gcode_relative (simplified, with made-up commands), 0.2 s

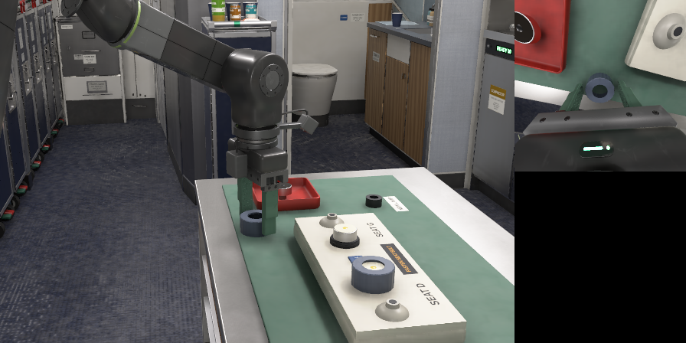R 442 313 27, 0 0 -100, 57 -82 0, 65. Camera 547 -599 416, -11 94 -32, 99 11 -1

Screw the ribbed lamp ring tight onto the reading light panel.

G91 G1 X0.0 Y0.0 Z0.0 A0.0 B0.0 C0.0 S40.0
